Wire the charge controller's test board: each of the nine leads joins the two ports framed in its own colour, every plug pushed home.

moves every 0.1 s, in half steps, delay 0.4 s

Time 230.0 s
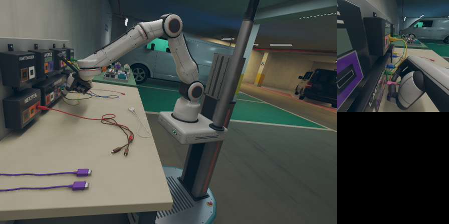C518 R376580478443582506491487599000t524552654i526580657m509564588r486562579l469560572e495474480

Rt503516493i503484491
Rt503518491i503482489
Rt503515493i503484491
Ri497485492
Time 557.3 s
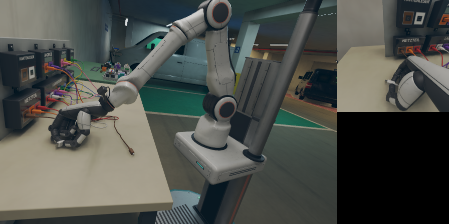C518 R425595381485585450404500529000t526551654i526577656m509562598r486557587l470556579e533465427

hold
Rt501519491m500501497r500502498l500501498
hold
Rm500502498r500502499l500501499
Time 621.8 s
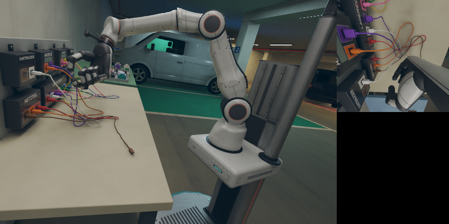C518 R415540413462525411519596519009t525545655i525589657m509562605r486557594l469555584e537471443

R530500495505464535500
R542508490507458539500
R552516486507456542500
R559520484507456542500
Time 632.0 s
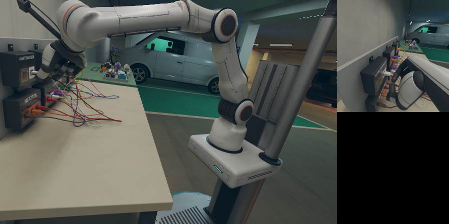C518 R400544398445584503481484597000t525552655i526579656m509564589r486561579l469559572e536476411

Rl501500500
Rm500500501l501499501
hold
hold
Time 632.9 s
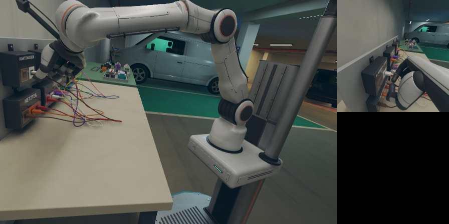C518 R399544398445583503482484597000t526552654i526579657m509564588r485561579l469560572e535476411

R497500500501500496500
R491502497503498494500
R489504498503498494500
R491504497501498496500
R491500497500498497500
R491498497
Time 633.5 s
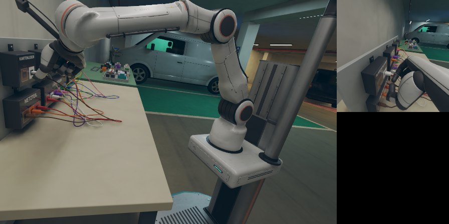C518 R399544398446584503481484597000t526552654i526579657m509564588r485561579l469560572e534477410

R491498497
R493498499
R492498500
R492498500
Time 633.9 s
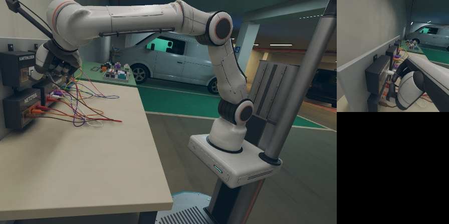C518 R396545397449586503479484596000t526552654i526579657m509564588r485561579l469560572e531479409

Rt502510496i502490495r500500501
Rt502512495i502488494
Rt502508497i502492496
Rt502508496r500500499
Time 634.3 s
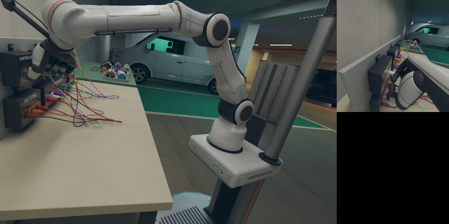C518 R395545396449586503479484596000t526552654i526579657m509564588r485561579l469560572e530481409

hold
Rt502510495i502490494
Rt502512494i502488493
Rt502514493i502487492
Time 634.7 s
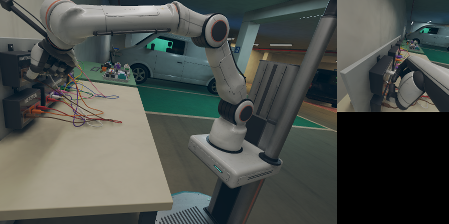C518 R394545396449586503479484596000t526552655i526579657m509564588r485561580l469560572e529481409

R500496500500498500500t503519490i503482489m500500501r500500501
R500494503500488500500t504528483i505474482l501500501
R499490507500480500500t505531481i507472480
R496490507500486500500t505532480i507471479
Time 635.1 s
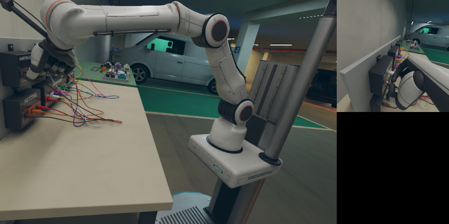C518 R394546396449586503479484596000t527552655i527579657m509564588r486561579l469559572e530481409

R492494503t505533479i507471480r500500499
R489498498499502501500t505534478
R489500498499504501500t503532479i505479488l500500499
R494502497500504500500i505478486
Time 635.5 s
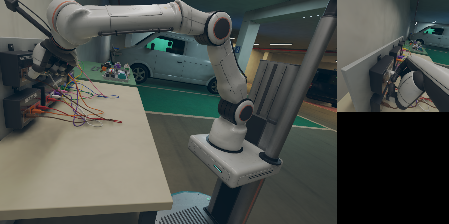C518 R394545396449586499471484594000t527552656i526578656m509564589r486561580l469559573e532478411

R494500497500504500500i505478486
Rt503531479i505476484
hold
hold
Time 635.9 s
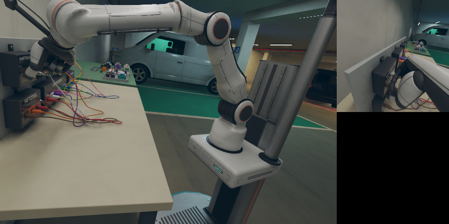C518 R391545396449586499471484594000t527556655i528571652m509564589r486561580l469559572e530480410

Ri505477484
Rt502526482i504480487m500501496r499501497l500501498
Rt502522485i504485490l500501497
Rt501517488i503489493r500501497
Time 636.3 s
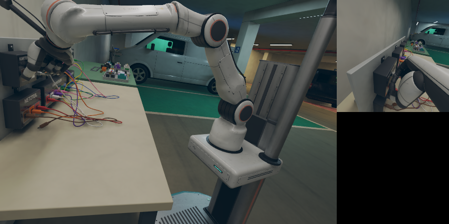C518 R391545395449586500472484595000t527556655i528571653m509564589r486561579l468559572e529481410

Rt500513491i502493496m500501497r500501497l500501498
Rt499508494i501498499m500501497r500502497l500501498
Rt499503496i501502501m500501497l500502498
Rt498497499i498506504m500501499r500502499l500501500
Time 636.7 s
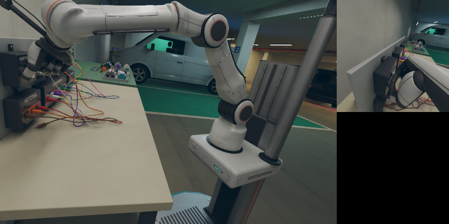C518 R391545395449586500472484595000t527556655i528571653m509565586r485561577l468560570e529481410

Rt498496499i499507504m500500502r500501501l500499502
Rt499492501i499511503m500497508r500498504l501498504
Rt499490501i498513501m500494514r500498511l502496510
Rt500491501i498512500m500495516r500495517l503495515
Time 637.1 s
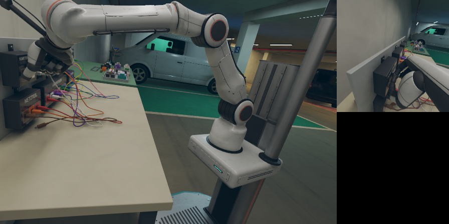C518 R391545395449586500472484595000t526555654i529572653m509566583r486562574l467562567e529481410

Rt500495500i498506500m500500514r500497514l502496512
Rt500499500m500502508
R509496503499502501500m500502504l501500502
R521492504497504503500t500501500i500499500
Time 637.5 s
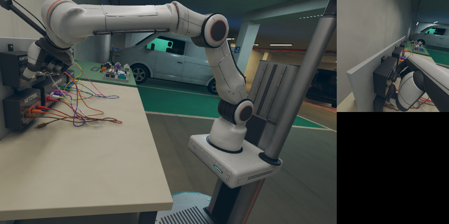C518 R391545395449586500472484595006t524546654i526586657m509561594r486560582l468558575e529481410

R528492505496506504500t500501500
R533498506496508504500
R526502505497506503500t500501500
hold
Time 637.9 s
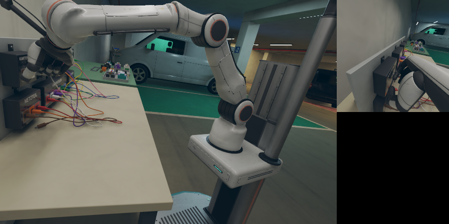C518 R392545396448586500473484595011t524544654i525590657m509562605r486557593l470556584e531479410

hold
Rt500501500
Rt501503499i500497499m500500499r500500499l500500499
Rt500501500i499499500m500500501r500500501l500499500
